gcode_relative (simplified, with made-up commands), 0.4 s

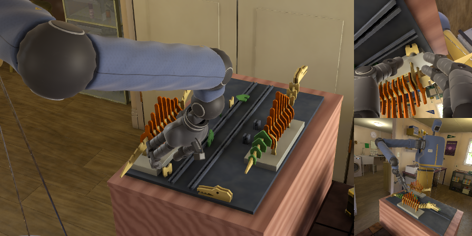R 540 -400 69, -28 47 -84, -96 -20 21, 39, tips 0 -32 176, 15 30 178, -15 30 178. Base. Camera 284 -1552 927, 20 82 -53, 96 -27 -5

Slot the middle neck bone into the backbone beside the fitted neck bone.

G91 G1 X0.2 Y0.1 Z-16.9 A0.0 B0.0 C0.0 S39.4
